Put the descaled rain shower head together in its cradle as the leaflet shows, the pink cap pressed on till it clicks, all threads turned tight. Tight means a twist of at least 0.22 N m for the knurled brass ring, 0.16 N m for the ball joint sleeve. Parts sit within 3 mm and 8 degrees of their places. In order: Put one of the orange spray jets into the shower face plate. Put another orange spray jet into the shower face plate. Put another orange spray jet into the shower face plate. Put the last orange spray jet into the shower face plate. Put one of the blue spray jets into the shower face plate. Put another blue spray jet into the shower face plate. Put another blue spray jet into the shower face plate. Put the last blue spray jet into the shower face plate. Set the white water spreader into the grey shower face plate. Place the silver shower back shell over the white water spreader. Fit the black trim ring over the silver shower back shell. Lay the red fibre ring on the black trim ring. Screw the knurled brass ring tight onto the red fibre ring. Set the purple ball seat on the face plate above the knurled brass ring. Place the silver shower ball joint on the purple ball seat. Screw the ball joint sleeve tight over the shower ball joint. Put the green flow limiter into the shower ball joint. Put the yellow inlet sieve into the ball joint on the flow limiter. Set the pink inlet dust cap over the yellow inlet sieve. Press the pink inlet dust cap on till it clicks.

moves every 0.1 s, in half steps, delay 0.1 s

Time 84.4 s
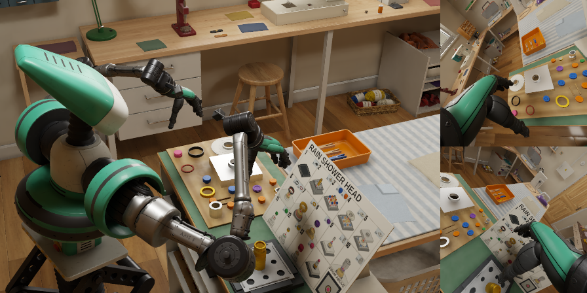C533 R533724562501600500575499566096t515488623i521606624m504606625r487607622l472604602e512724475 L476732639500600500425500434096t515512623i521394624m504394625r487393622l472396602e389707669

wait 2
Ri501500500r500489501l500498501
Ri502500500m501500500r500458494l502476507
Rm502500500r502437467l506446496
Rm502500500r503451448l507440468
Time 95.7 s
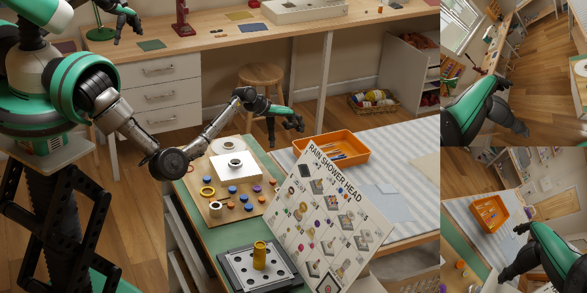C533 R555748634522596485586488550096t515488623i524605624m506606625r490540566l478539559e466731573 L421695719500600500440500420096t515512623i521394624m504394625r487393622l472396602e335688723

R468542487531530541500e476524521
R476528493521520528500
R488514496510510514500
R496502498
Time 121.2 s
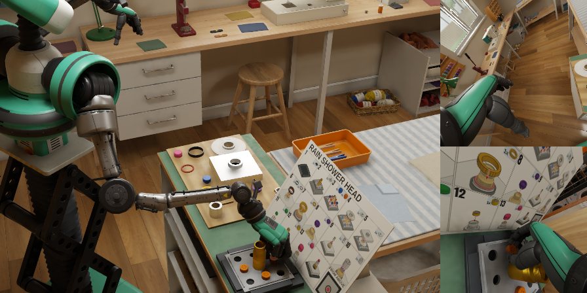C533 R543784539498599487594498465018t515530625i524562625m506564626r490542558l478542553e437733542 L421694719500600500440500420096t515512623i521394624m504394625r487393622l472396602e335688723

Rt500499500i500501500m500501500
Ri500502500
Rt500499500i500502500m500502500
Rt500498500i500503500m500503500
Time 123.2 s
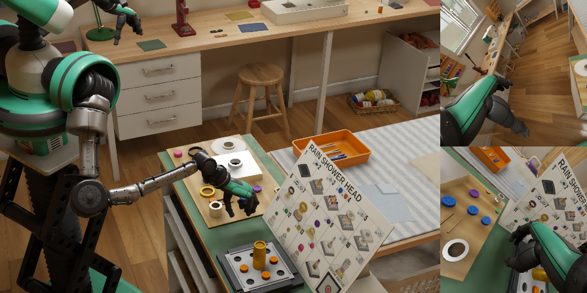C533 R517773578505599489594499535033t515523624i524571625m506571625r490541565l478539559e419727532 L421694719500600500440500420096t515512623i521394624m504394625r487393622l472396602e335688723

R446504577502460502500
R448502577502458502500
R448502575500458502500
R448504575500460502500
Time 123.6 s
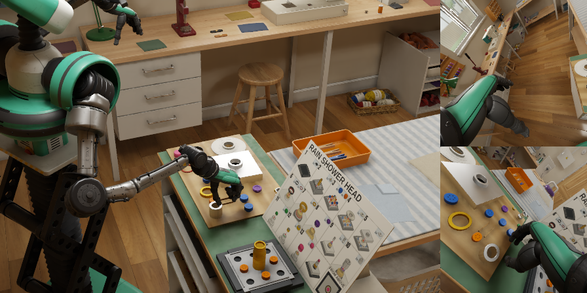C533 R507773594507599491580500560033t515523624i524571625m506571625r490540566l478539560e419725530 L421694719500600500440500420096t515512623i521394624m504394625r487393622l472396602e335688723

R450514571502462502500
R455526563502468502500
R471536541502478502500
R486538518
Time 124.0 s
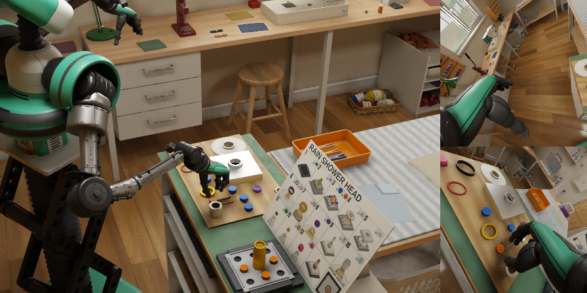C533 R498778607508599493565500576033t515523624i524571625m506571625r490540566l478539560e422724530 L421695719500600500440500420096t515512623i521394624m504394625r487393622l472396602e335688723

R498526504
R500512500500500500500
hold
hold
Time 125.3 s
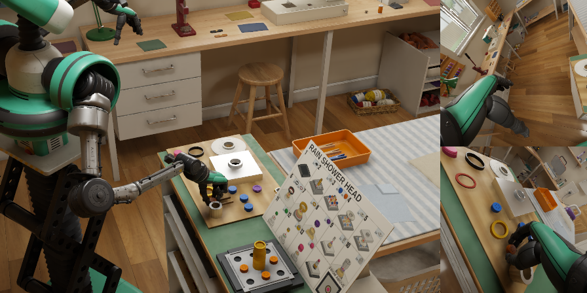C533 R498787607508599493564500577019t515529625i524564625m506564626r490540566l478539560e422726531 L421695719500600500440500420096t515512623i521394624m504394625r487393622l472396602e335688723

Ri500495500m500501499
Ri500497500
Rt500508498i499500499m500496499
R500490500r500500497l501501498
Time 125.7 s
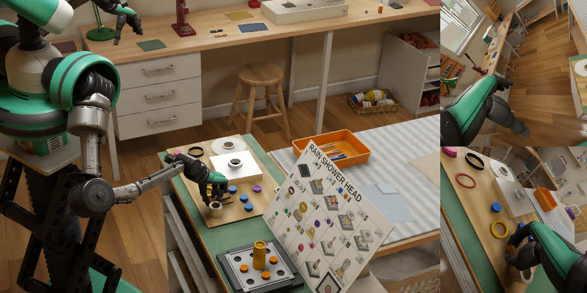C533 R498787607508599493564500577019t515528625i524561625m506564625r490540566l478539560e422726531 L421695719500600500440500420096t515512623i521394624m504394625r487393622l472396602e335688723

R500476500
R502452496t500505499i500498500r500500497l501500497
R504428490500498500500r500501498l500500498
R515430468500494500500t500505499m499495499r500501498l500500498
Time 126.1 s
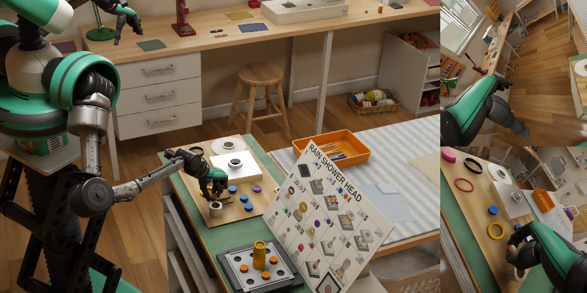C533 R498778606508599493564500577018t515530624i524562625m507564626r490541562l479539556e422724529 L421695719500600500440500420096t515512623i521394624m504394625r487393622l472396602e335688723

R533458437500490500500t500506499r500501498l500501498e501464472
R546486413500486500500t501507498m500495498r500501498e486486488
R552502403502484500500t501508498r500501498l500501498e482500498
R552508401502484500500i500498499r500501498e490510506
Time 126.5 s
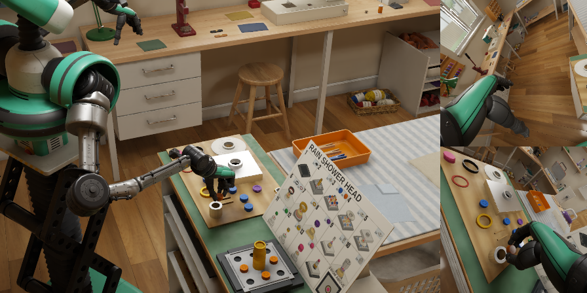C533 R506773591509599494557500582018t516530624i524562625m506563626r490542560l479540554e421720526 L421694719500600500440500420096t515512623i521394624m504394625r487393622l472396602e335688723

R550510399500484500500t500508498l500501498e502510506
R550510401500484500500r500500498e514502502
R550508403500484500500e528492497
R550508401498484500500
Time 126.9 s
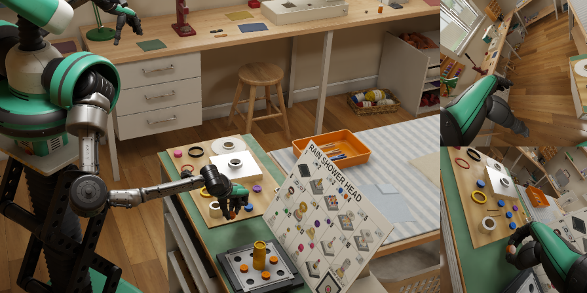C533 R516775570509599496547499588017t516530624i524562625m507563626r490542558l478541552e423720526 L421694719500600500440500420096t515512623i521394624m504394625r487393622l472396602e335688723

R550508401498484500500
R550508403498484500500
R548508409500486498500
R536514427500488498500
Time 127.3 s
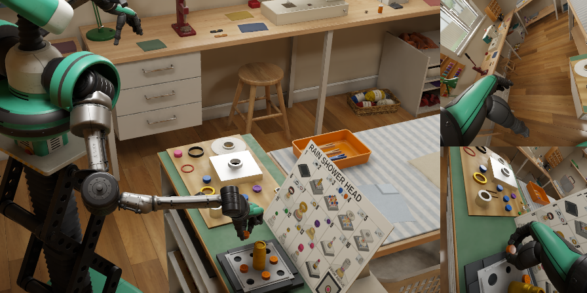C533 R525777551509599496538500593017t516530624i524562625m507563626r490542557l478541552e433718526 L421694719500600500440500420096t515512623i521394624m504394625r487393622l472396602e335688723

R521522455
R509520478498496500500
R504512492
Rm499494498
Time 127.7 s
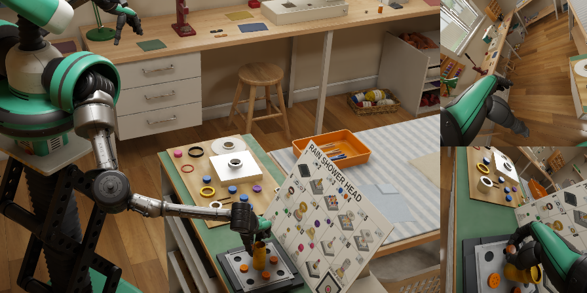C533 R528781544510599497534500594017t516530624i524562625m507563626r490542557l478541552e437718528 L421695719500600500440500420096t515512623i521394624m504394625r487393622l472396602e335688723

hold
hold
R498502500500500496500
R496504500502500494500
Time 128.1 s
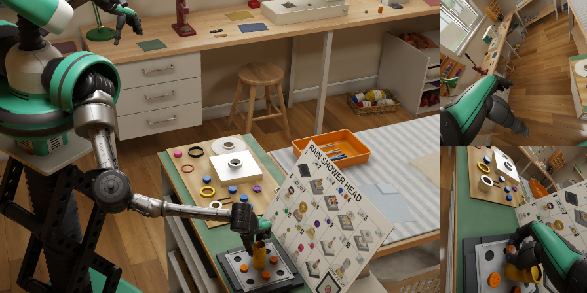C533 R528781545511599496534500594017t516530624i524562625m506563625r490542557l478541552e437718528 L421695719500600500440500420096t515512623i521394624m504394625r487393622l472396602e335688723

R496506500502500492500
R498506500502500492500
R498510500502500494500
R498514500502500496500t499507499
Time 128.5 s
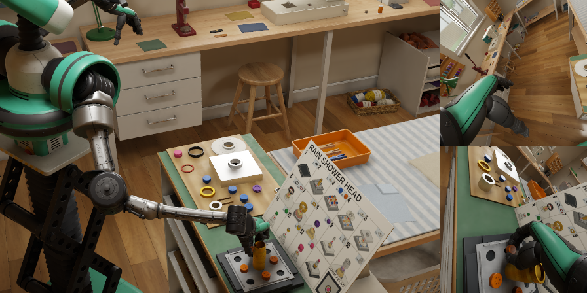C533 R528782544516599498534497594017t516530624i524562625m506563625r490542557l478541552e434720528 L421694719500600500440500420096t515512623i521394624m504394625r487393622l472396602e335688723

hold
hold
R500500500
hold
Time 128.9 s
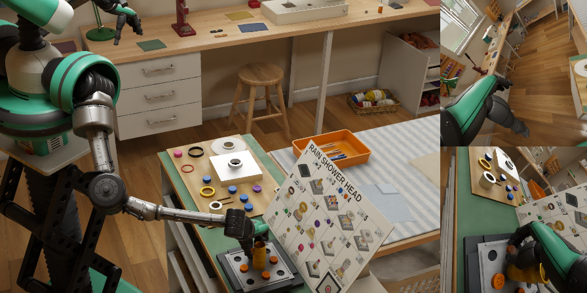C533 R528784545516599498534496594017t515530625i524561625m506563625r490542557l478541552e434721529 L421694719500600500440500420096t515512623i521394624m504394625r487393622l472396602e335688723

hold
Rt500504499i500499500m500497499
Rt501500500i500500501m500499500
Rt500499500i500501500m500501500
Rt500499500i500502500m500502500
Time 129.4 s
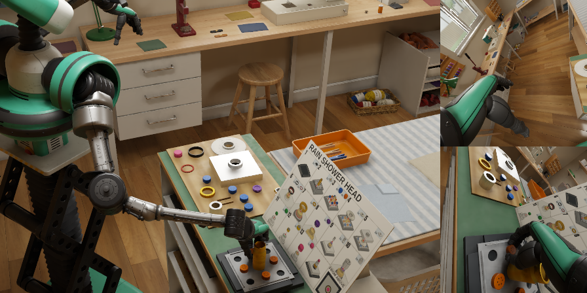C533 R528784545516599498534496594019t516528625i524562625m506564626r490542557l478541552e434721529 L421694719500600500440500420096t515512623i521394624m504394625r487393622l472396602e335688723

Rt500498500i500503500m500503500
R500498500t500497500i500504500m500503500
R500496500t500497500i500505500m500503500
R500490502i500505500
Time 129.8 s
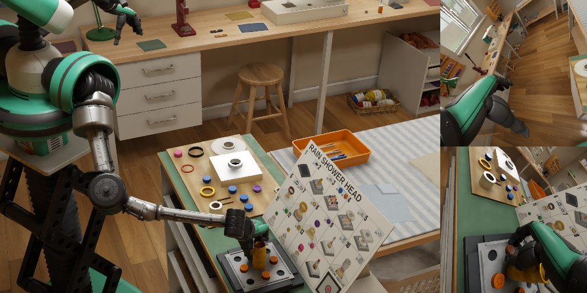C533 R528784544516599498534496594026t516526625i524565625m506567626r490542557l478541552e434721529 L421694719500600500440500420096t515512623i521394624m504394625r487393622l472396602e335688723

R500476504t500498500r500500501l500500501
R498464510500502500500m500501499r500499504
R497464538500506500500t500495499i500505500m500505499l501497503
R494472570498512502500r500500504l501498504
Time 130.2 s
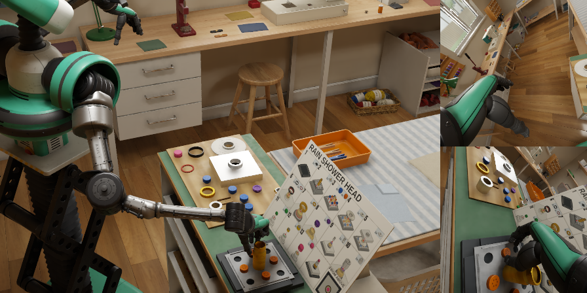C533 R528778547517599498536496593032t515523625i524569625m506570625r490541561l478540554e432720527 L421694719500600500440500420096t515512623i521394624m504394625r487393622l472396602e335688723

R490486598498516504500r499501503l500499502e488500496
R491496610500518504500r500500502l500500502e496502500
R491504612500516504500r500500502l500500502
R493506612500518502500l501499502
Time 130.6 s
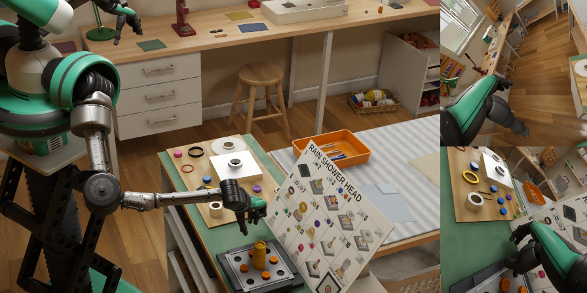C533 R526776568513599495546498589038t515520624i524573625m506573625r490541564l478539557e431720527 L421695719500600500440500420096t515512623i521394624m504394625r487393622l472396602e335688723

R493506612500518502500r500499502l500500502
R493504614502518504500
R491504612500518504500
R491504612500518504500
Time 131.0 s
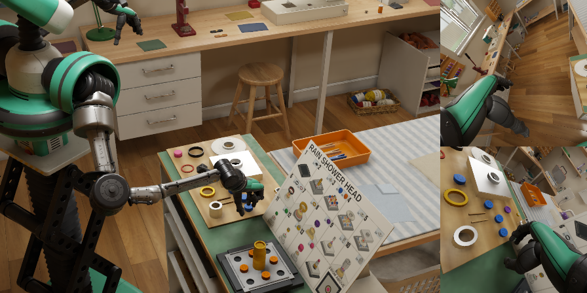C533 R525778591510599494557499582038t515520624i524573625m506573625r490540566l478539559e436724532 L421694719500600500440500420096t515512623i521394624m504394625r487393622l472396602e335688723

R493504606500518502500
R492506596502516502500
R494514566502510502500
R497522538500506502500
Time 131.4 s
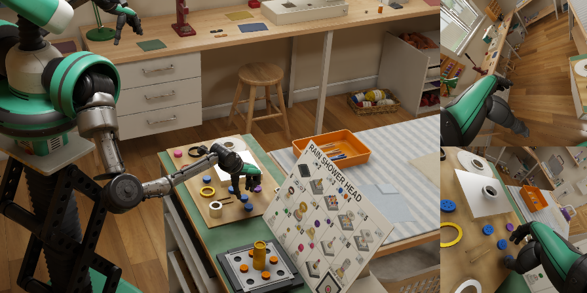C533 R524779610508599493565500576038t516520624i524573625m506573625r490540566l478539559e441729540 L421695719500600500440500420096t515512623i521394624m504394625r487393622l472396602e335688723

R498518514500502500500
hold
hold
hold
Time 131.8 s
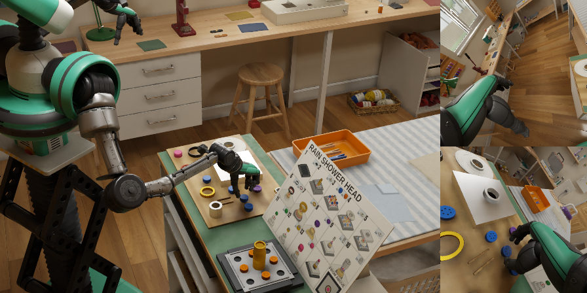C533 R523781612508599493566500576038t516520624i524573625m506573625r490540566l478539559e441730541 L421694719500600500440500420096t515512623i521394624m504394625r487393622l472396602e335688723

R500512498
R500522496t499502500i500499500m501498500
R500528498t499504500i500496500m501496500
R500522498t500504500
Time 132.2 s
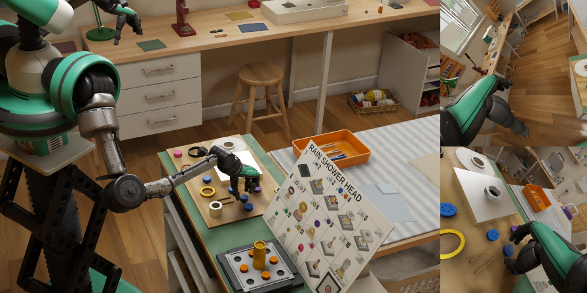C533 R523785611508599493565500576035t515522624i524571625m507571625r490540566l478539559e441731541 L421695719500600500440500420096t515512623i521394624m504394625r487393622l472396602e335688723

R500512500t500504500i500496500m500496500
R500504500t500503500i500497500m500496500
Rt500503500i500497500m500496500
Rt500503500i500497500m500496500
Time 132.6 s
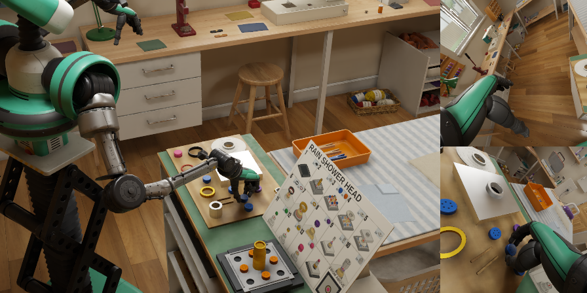C533 R523787611508599493565500576026t515525624i524567625m507566625r490540566l478539559e441731542 L421695719500600500440500420096t515512623i521394624m504394625r487393622l472396602e335688723

Rt500499500i500497500m500501500
Ri500497500
Ri500496500
R500490500i500496500
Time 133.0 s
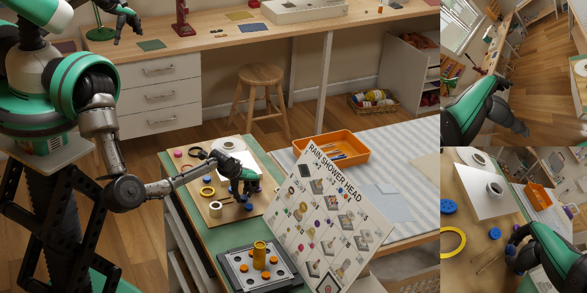C533 R523787611508599493565500576026t515524624i524564625m507567625r490540566l478539559e441731542 L421695719500600500440500420096t515512623i521394624m504394625r487393622l472396602e335688723

R500474500t500505500i499500500m500498500
R506458486t501506499r500500498l501500498
R511448460500502500500t501506499i499500499m500497499r500500497
R518448430500504500500i500497499l501500497
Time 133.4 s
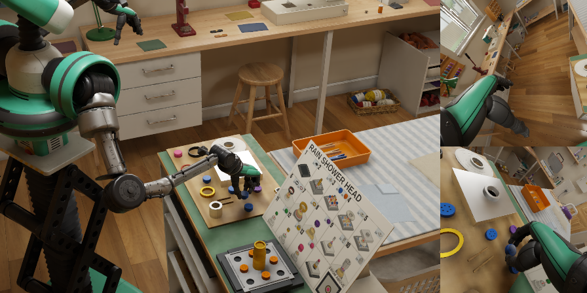C533 R524780608508599493566500575024t515526624i523565625m507566625r490540564l479539558e441729539 L421695719500600500440500420096t515512623i521394624m504394625r487393622l472396602e335688723

R522456409500504500500i500496499r500500497
R528468397500504500500t500504499l500501498
R529482393500506500500t500505499r500501498
R529494391l500501499
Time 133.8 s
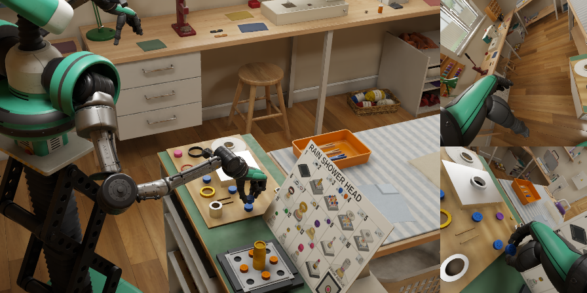C533 R529773588508599493568500573024t515526624i524564625m507566625r490541561l479540555e437724532 L421694719500600500440500420096t515512623i521394624m504394625r487393622l472396602e335688723

R529506391500506500500r499501498l500501499
R529512389
R527516389500506500500t500506499m499497500l500500499
R527516393i499496499r500501499
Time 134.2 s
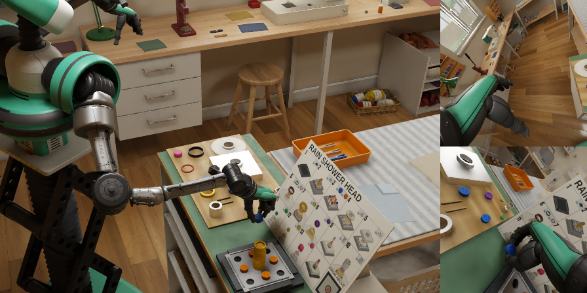C533 R535775566508599493571499571023t515526624i524564625m507566625r490541559l478541554e435722530 L421695719500600500440500420096t515512623i521394624m504394625r487393622l472396602e335688723

R528516399498506500500t500507499r500501498l500500499
R522518419m500497499
R513524450
R505524478l501500499
